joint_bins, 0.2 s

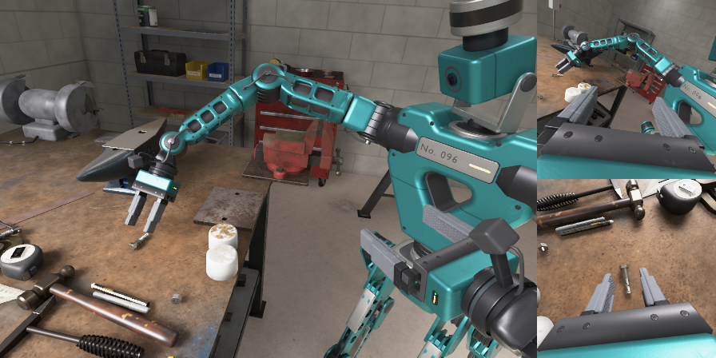R joints -67 130 28 67 -13 30 -67, 618 -412 50, 57 32 -76, 54 -84 5, 45. L joints 37 30 -13 109 -56 83 -33, 375 80 266, -25 -97 -7, -95 23 20, 94. Torso joints 196. Camera 737 263 518, -52 -72 -46, -83 56 6

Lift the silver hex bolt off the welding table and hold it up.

128 142 100 128 189 119 76 70 128 128 128 128 128 128 128 255 127
